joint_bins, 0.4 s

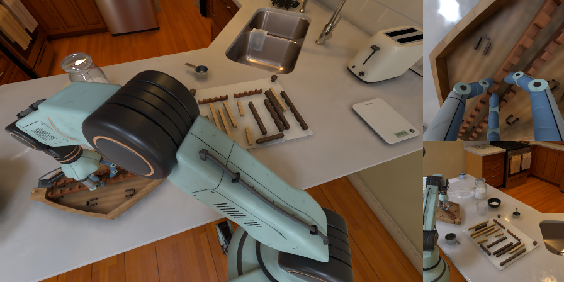R joints -53 43 72 1 67 54, 314 487 44, -17 -2 -99, 99 -3 -16, 28, tips 0 -8 146, 25 15 146, -25 15 147. Torso joints 276. Base. Camera 37 190 596, 49 -15 -86, -30 -96 0

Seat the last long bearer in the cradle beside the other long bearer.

126 125 135 120 119 134 22 128 128 128 128 128 128 128 128 128 128 128 128 128
